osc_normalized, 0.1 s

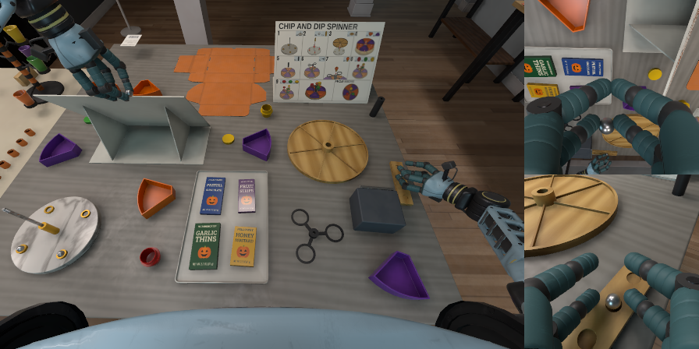R 534 -477 47, 79 45 -41, 50 -87 0, 21, tips 19 -18 131, 19 18 131, -19 19 131, -19 -19 131. L 557 325 338, 0 -26 -97, 100 0 0, 0, tips 19 6 131, 19 -7 131, -19 -18 131, -19 9 131. Base. Head 0 57. Camera 124 -1 658, 54 0 -84, 0 -100 0

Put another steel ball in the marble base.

[0.001, -0.002, -0.014, 0.000, 0.000, 0.000, 0.63, 0.000, 0.000, 0.000, 0.000, 0.000, 0.000, 0.000, 0.000, 0.000, 0.000, 0.000, 0.000, 0.000, 0.000, 0.000, 0.000, 0.000, 0.000, 1.00, 0.000, 0.000, 0.000, 0.000, 0.000, 0.000, 0.000, 0.000, 0.000, 0.000, 0.000, 0.000, 0.000, 0.000, 0.000, 0.000, 0.000]
